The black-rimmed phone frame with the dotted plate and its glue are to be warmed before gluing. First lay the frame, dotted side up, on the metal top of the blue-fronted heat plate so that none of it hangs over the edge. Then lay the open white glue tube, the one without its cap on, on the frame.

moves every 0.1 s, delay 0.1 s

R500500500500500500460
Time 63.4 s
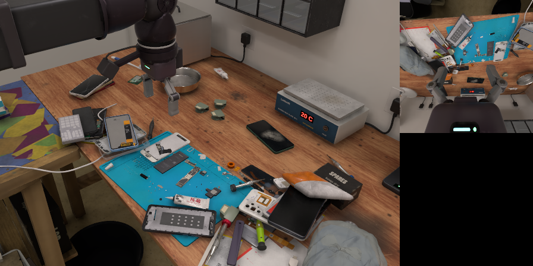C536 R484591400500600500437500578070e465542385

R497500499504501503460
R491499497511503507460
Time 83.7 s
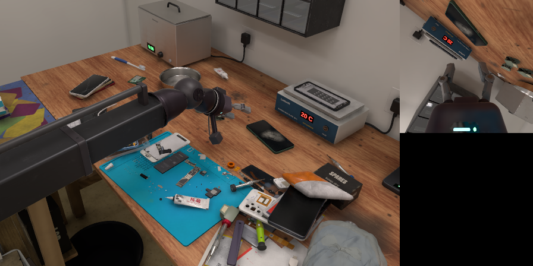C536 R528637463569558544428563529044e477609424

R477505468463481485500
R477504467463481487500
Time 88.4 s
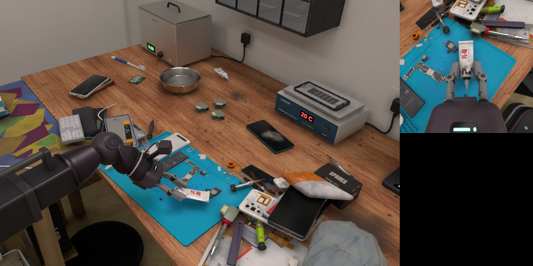C536 R492653407582557492491500400025e436626392

R500473500e499478500
R500476500e500478500
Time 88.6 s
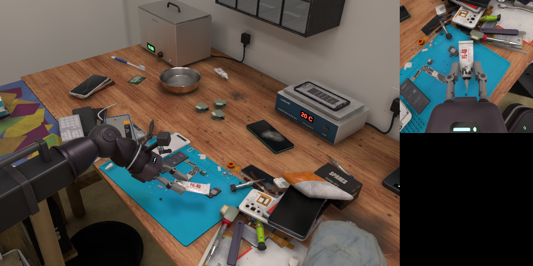C536 R492647407583556492491500400025e435621392

R500480500e502478500
R500487500e502485500
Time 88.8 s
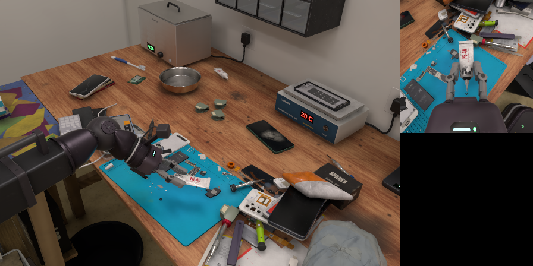C536 R492642407582556492491500400025e435616392

hold
hold
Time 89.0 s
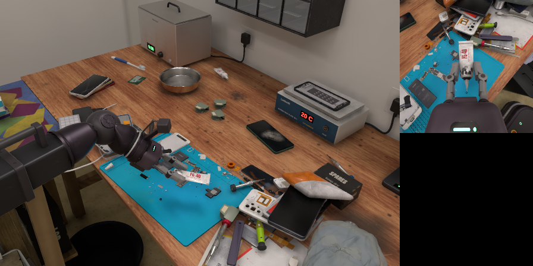C536 R492640407581558492491500400025e436612392

hold
hold
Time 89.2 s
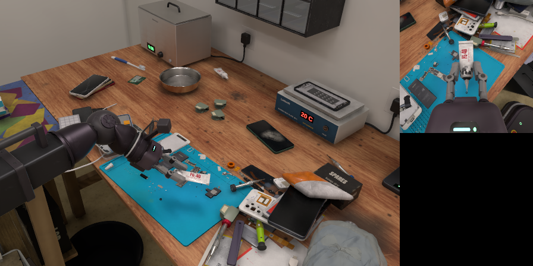C536 R492640407581558492491500400025e436612392

R511499510500499499500
R523497521500498498500
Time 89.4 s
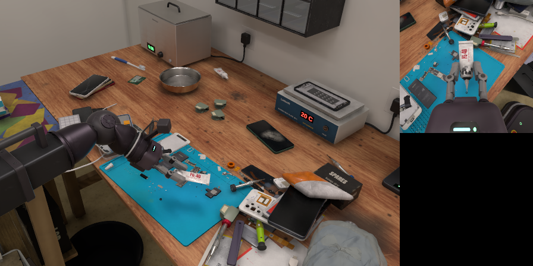C536 R492640408582557493491500400025e436612392

R536494532499497496500
R545490539499496493500
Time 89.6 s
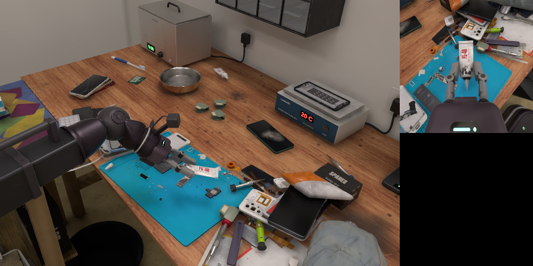C536 R499639413583556494493500400025e440612396

R549486543500495491500
R549484544500495489500
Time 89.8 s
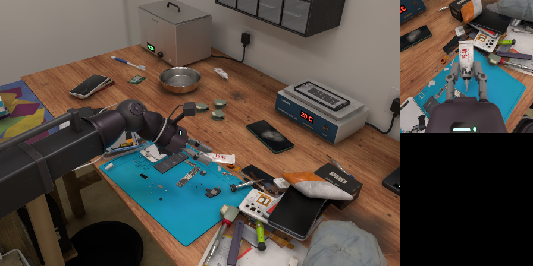C536 R509637423586551496496500400025e448612404

R548483543500495489500
R548485542500494490500
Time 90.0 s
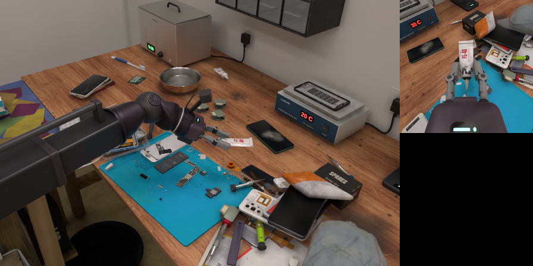C536 R520634433590544499499500400025e457612413

R548488543501494493500
R549492544501495495500
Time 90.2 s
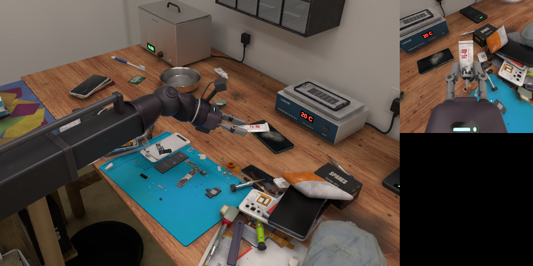C536 R531631442592538504504500400025e466612420

R549495544500495497500
R549497544500495498500
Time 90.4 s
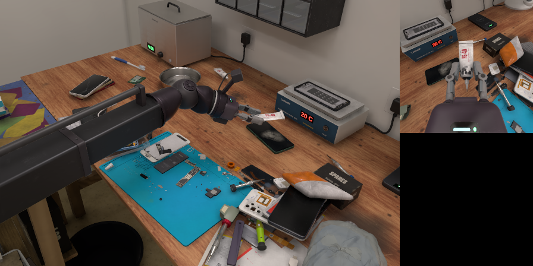C536 R541629452593535507507500400025e476612428

R548498544500495499500
R549498544500495499500
